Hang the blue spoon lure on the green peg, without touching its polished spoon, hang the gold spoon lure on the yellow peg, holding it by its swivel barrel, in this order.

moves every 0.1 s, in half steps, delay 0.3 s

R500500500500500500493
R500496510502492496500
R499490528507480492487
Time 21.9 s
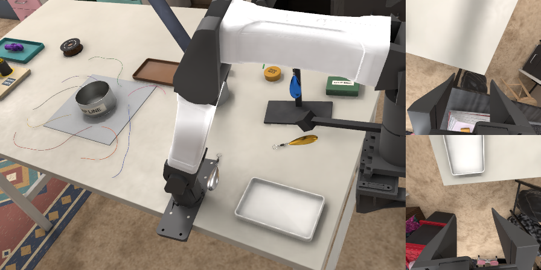C545 R534634335498600502536499593075 L588636472499600500536500593075

R495480549511464484500
R493472566514450479493
R487466578516440475500
R482464585516434472492
R476466587518432471500
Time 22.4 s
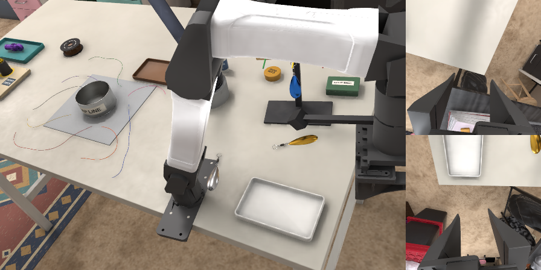C545 R533631343505599509515490598053 L588636472499600500536500593075

R471470586518430468493
R466474587517428467500
R462478585517430467492
R462480585516430465500
R458482583516432462496
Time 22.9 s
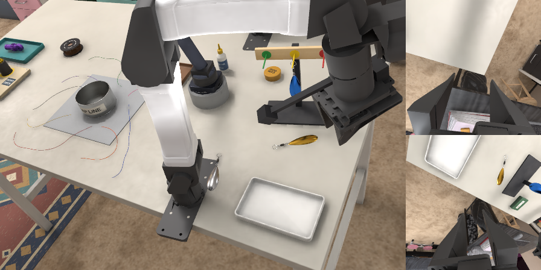C545 R527624363517593531455480587038 L588636472499600500536500593075

R457484579516434462500
R458486570516440465500
R466490564512448470500
R475498560510460474500
R486506551507474482500
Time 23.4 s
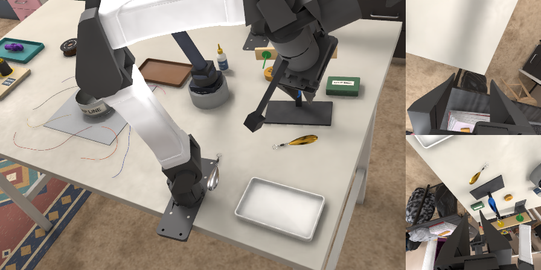C545 R518620381520583552414489549026 L588636472499600500536500593075

R497512538
R504512525
R503510513498500501500
hold
R502506503
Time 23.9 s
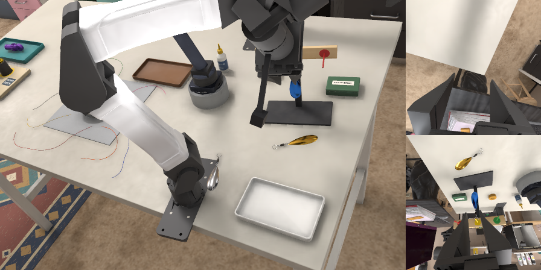C545 R514621393518576562404501527026 L588636472499600500536500593075

hold
hold
hold
R512502521505496504500
R521500540511492507500
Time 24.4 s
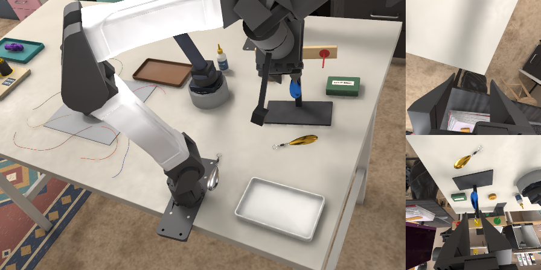C545 R514621394517577562404500526026 L588636472499600500536500593075

R526498550511492507500
R524496550510494503500
R520496545506496501500
R517498538
R512498526
R509498515
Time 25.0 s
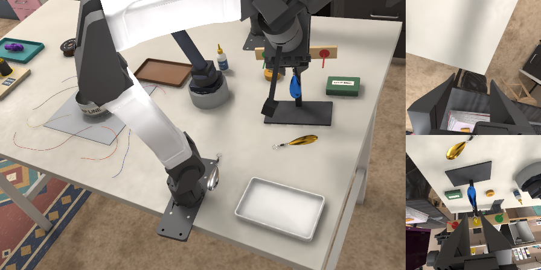C545 R517622402510574567403494522026 L588636472499600500536500593075

hold
hold
hold
hold
hold
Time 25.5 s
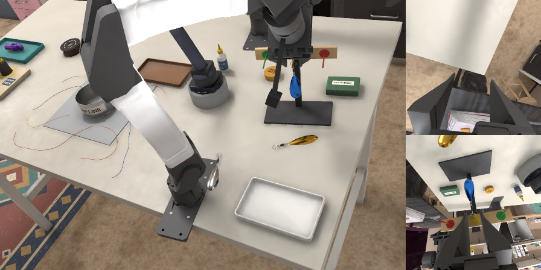C545 R519622407509573568402493521026 L588636472499600500536500593075

R502496499
R498494494500502500500
R498494494
R498494494502500499500
R499492496
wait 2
R498494497
R498492494
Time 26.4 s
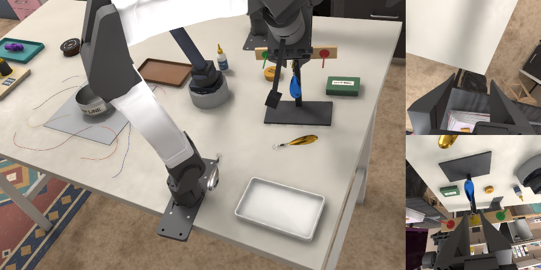C545 R519622406509573568403493521026 L588636472499600500536500593075

R498490494
hold
R502488499502500496500
R502488499
hold
hold
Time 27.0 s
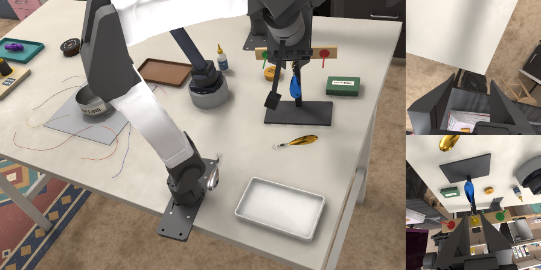C545 R518622405509573567403492522026 L588636472499600500536500593075

hold
R502492499503500498484
hold
hold
R501492502500498497497
hold
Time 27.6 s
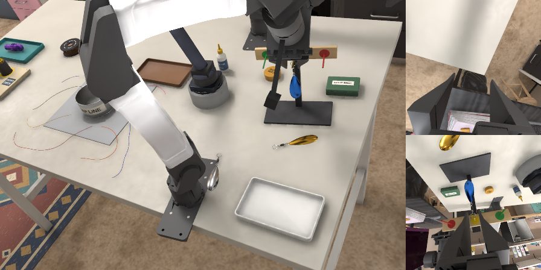C545 R518622405509573568403492522012 L588636472499600500536500593075

hold
hold
hold
hold
hold
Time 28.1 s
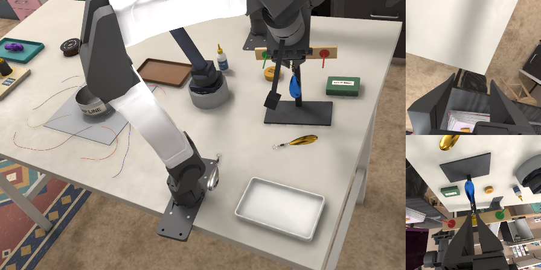C545 R518622405509573568403492521011 L588636472499600500536500593075

hold
R494494479
R484494459502500499500
R475494451
R465496459
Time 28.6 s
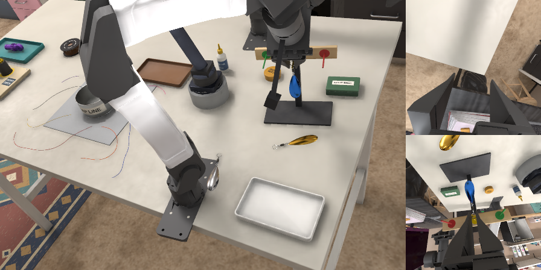C545 R518622404509573568403492521011 L588636472499600500536500593075

R456498479502500499500
R449498499500500497500
R445498510
R447500516
R462504519
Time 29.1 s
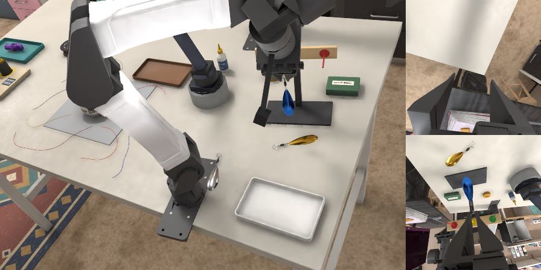C545 R510621396511573568403494522011 L588636472499600500536500593075

R480506523
R493504518
R500504510
hold
hold
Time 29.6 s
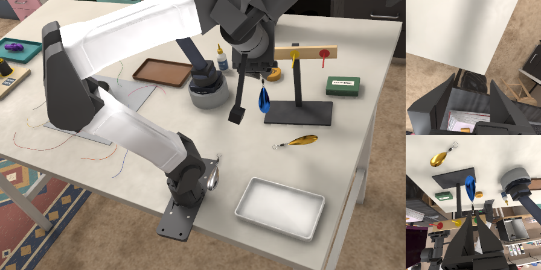C545 R502621400510573568402494521011 L588636472499600500536500593075

R501502502
hold
hold
hold
hold
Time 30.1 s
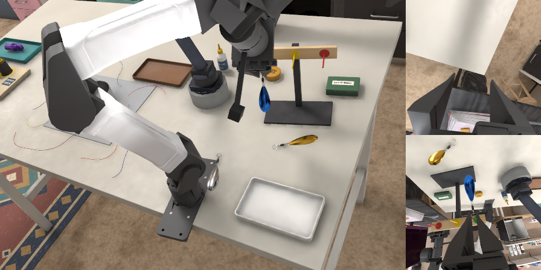C545 R502621401511573568403494521011 L588636472499600500536500593075

hold
hold
hold
hold
hold
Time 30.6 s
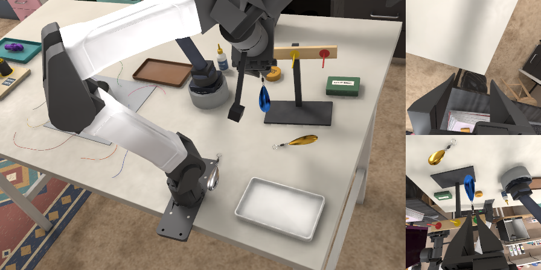C545 R502621401511573568403494521011 L588636472499600500536500593075

hold
hold
hold
hold
hold
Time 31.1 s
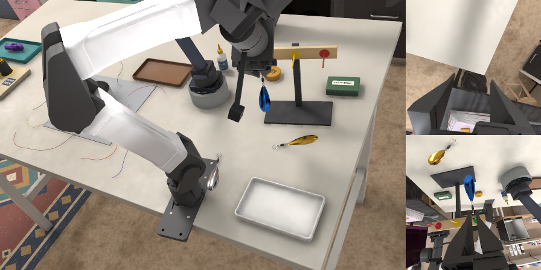C545 R502621401511573568403494521011 L588636472499600500536500593075

hold
R507502512497502500500
R511500527496502501500
R513498533
R513496530
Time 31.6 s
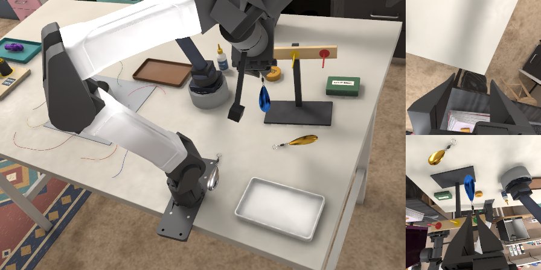C545 R502621402511573568403494522011 L588636472499600500536500593075

R514494527
R512494529
R513494523
R511494514
hold
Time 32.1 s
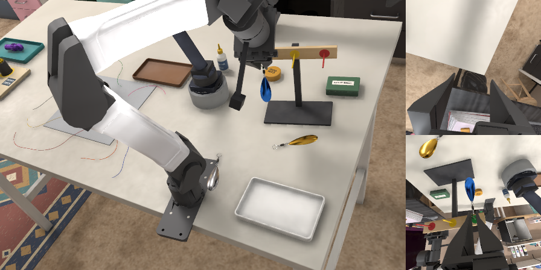C545 R504621409510574566403493522011 L588636472499600500536500593075

hold
R505494506
hold
R506494505
hold
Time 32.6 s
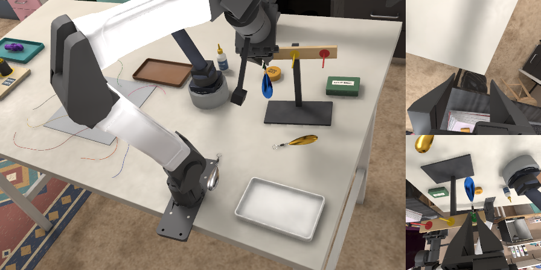C545 R504621410510574566403493522011 L588636472499600500536500593075

hold
hold
hold
hold
hold
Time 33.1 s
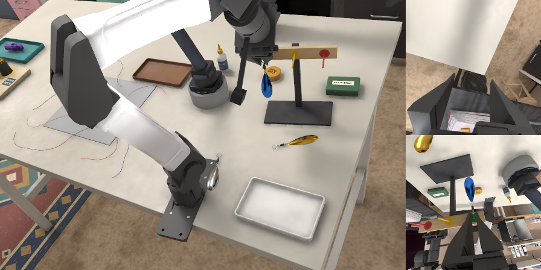C545 R504621410510574566403493522011 L588636472499600500536500593075

hold
hold
hold
hold
hold
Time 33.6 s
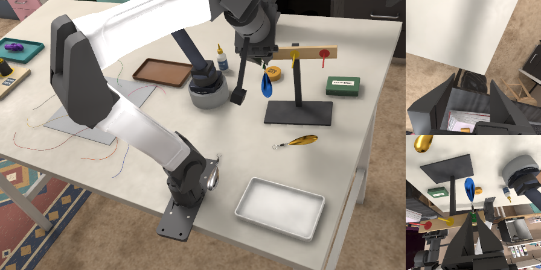C545 R504621410510574566403493522011 L588636472499600500536500593075

hold
hold
hold
hold
hold
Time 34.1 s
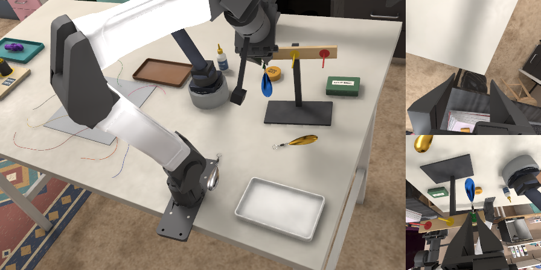C545 R504621410510574566403493522011 L588636472499600500536500593075

hold
hold
hold
hold
hold
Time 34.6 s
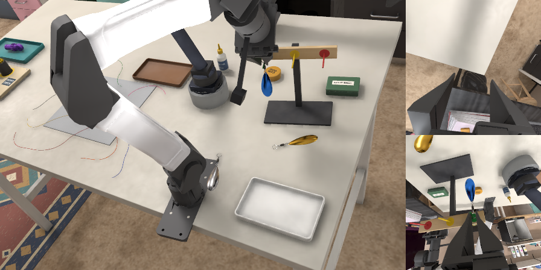C545 R504621410510574566403493522011 L588636472499600500536500593075

hold
hold
hold
hold
hold
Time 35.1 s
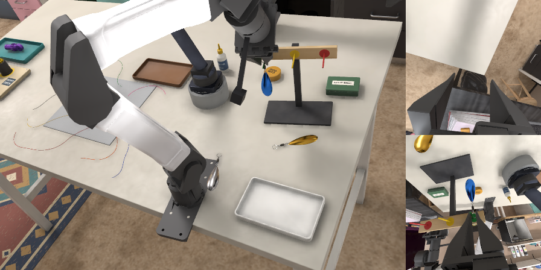C545 R504621410510574566403493522011 L588636472499600500536500593075

hold
hold
hold
hold
hold
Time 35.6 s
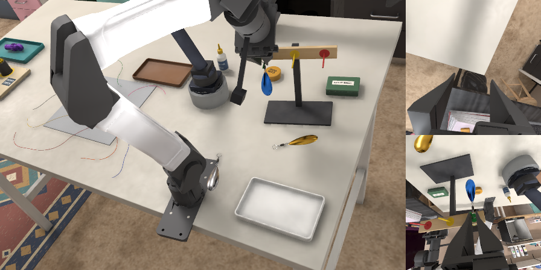C545 R504621410510574566403493522011 L588636472499600500536500593075

hold
hold
hold
hold
R508504501500502500500
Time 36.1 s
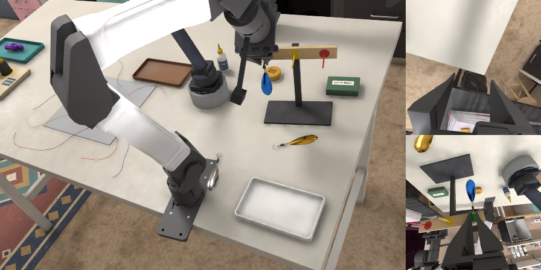C545 R504621410510574566403493522011 L588636472499600500536500593075

R509510498500500500511
R506510498
hold
hold
hold
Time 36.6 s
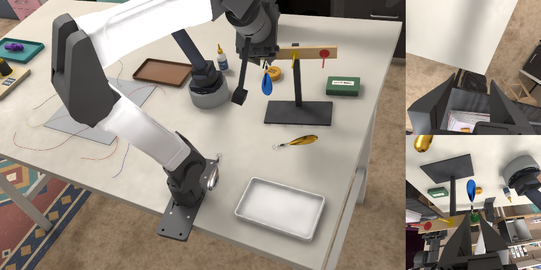C545 R505622410510574566403493522022 L588636472499600500536500593075

hold
hold
hold
hold
hold
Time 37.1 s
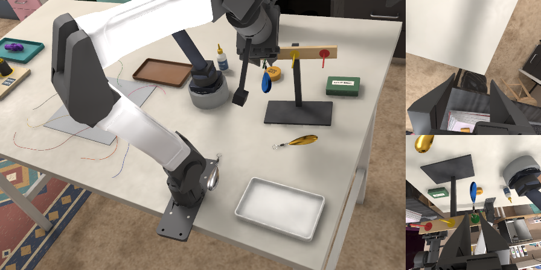C545 R505622410510574566403493522022 L588636472499600500536500593075

hold
hold
R493502478501500502500
R484502454500502503500
R476508430496510508500
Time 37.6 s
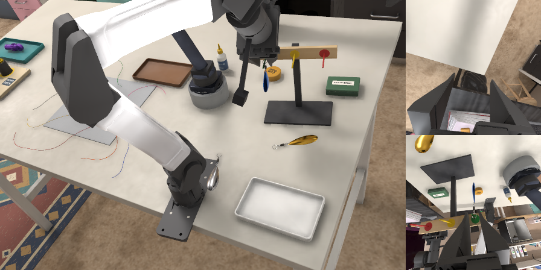C545 R505622410510574566403493522022 L588636472499600500536500593075

R476516420494522512500
R485534415489542519500
R492550418483558523500
R493562429479566532500
R495564441480570533500
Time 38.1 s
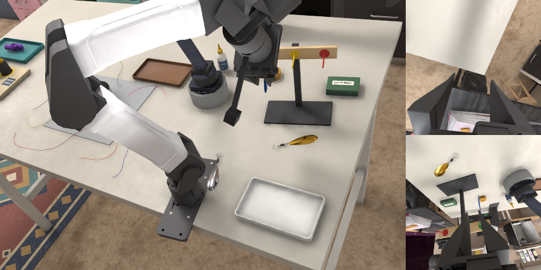C545 R502624395513578562406489533022 L588636472499600500536500593075

R499562463480570530500
R506560485481570525500
R514554502482566516500
R518550514486560511500
R519548518491548505500
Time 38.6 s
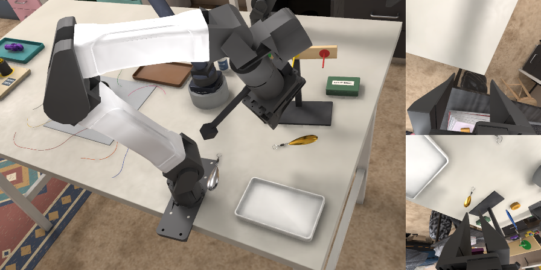C545 R503640382523591534449481584022 L588636472499600500536500593075

R514550515494536502500
R506546508497520502500
R501538502
R498526501498502501500
R497516500
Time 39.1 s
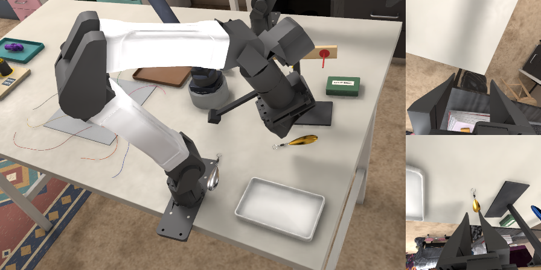C545 R507650385529594519483486598022 L588636472499600500536500593075

R497510500
hold
R498508501
hold
hold
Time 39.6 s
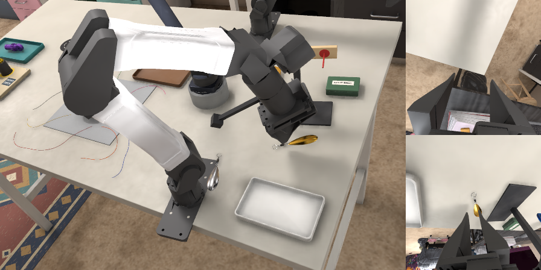C545 R507653385529594518485486598022 L588636472499600500536500593075

hold
hold
hold
hold
hold
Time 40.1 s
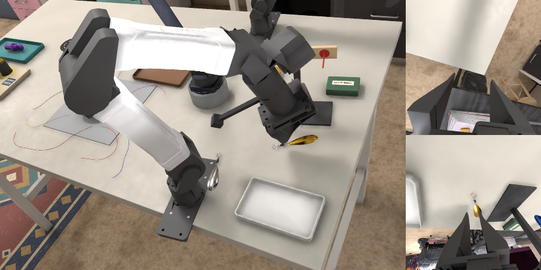C545 R507654385529594518485486598022 L588636472499600500536500593075

hold
hold
hold
hold
hold
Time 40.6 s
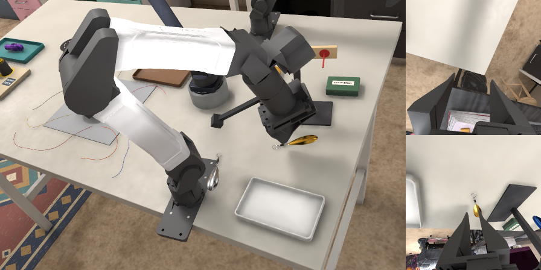C545 R507654385529594518485486598022 L588636472499600500536500593075

hold
hold
hold
hold
hold
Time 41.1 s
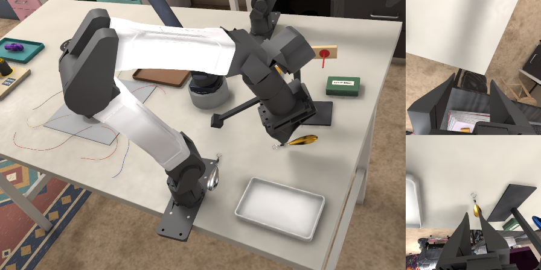C545 R507654385529594518485486598022 L588636472499600500536500593075

hold
hold
hold
hold
hold
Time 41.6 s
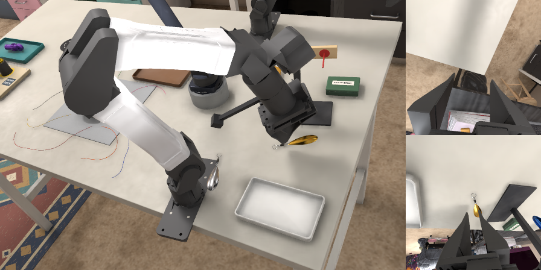C545 R507654385529594518485486598022 L588636472499600500536500593075

hold
hold
hold
hold
hold
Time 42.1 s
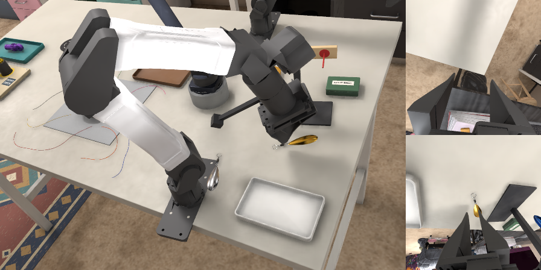C545 R507654385529594518485486598022 L588636472499600500536500593075

hold
R496516505
R493528511498498501497
R490536513
R493534511500498500500
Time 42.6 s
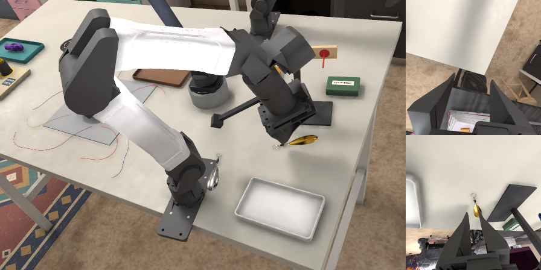C545 R507654386529594518485486598022 L588636472499600500536500593075

R495532506
R496526501
R496520501
hold
R497512500498500501497
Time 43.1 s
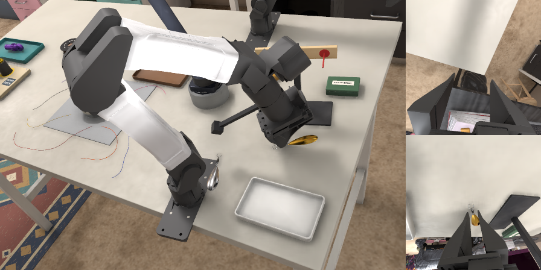C545 R506661387528594519483486598019 L588636472499600500536500593075

R498512501498500501497
hold
hold
hold
hold
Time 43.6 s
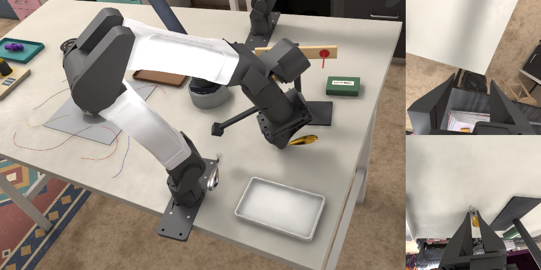C545 R506661387529594517483487598016 L588636472499600500536500593075

R496512505502500503500
R496512508504500502497
R496512508504500502496
hold
R496512508504500502497
hold
R496512511505498504497
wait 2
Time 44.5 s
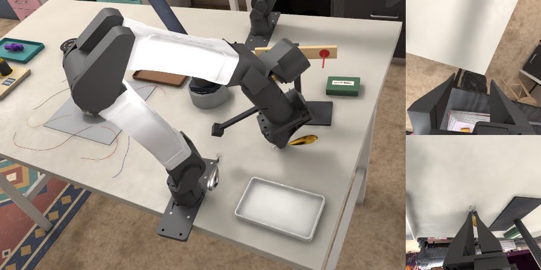C545 R506661387529594517483488598009 L588636472499600500536500593075

hold
hold
hold
hold
hold
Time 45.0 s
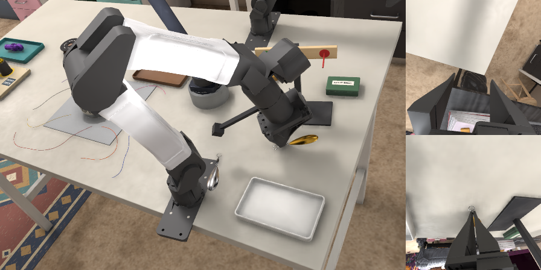C545 R506661387529594517483487598004 L588636472499600500536500593075

hold
R498482507502500503500
R502450506503500500500
R505418506503498498500
R509402505504492495500
